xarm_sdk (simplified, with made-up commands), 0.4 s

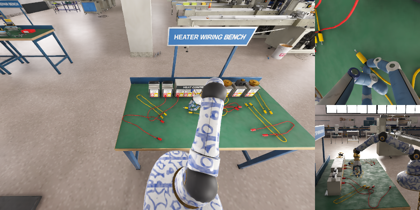R 587 -118 29, 0 46 -89, 1 -89 -46, 15, tips 0 28 99, 8 2 143, -9 3 143. Base. Head 0 49. Camera 19 151 711, 66 0 -75, 0 -100 0
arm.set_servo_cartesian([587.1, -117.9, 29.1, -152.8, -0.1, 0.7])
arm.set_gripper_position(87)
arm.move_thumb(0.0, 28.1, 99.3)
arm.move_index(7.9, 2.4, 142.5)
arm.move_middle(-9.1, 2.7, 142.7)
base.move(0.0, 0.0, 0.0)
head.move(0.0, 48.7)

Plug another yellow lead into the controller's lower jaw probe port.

arm.set_servo_cartesian([600.4, -101.8, 67.7, -152.7, -0.6, -27.3])
arm.set_gripper_position(0)
arm.move_thumb(0.0, 28.1, 101.3)
arm.move_index(-3.5, -0.9, 135.3)
arm.move_middle(2.1, -0.5, 136.4)
base.move(0.2, 0.0, 0.0)
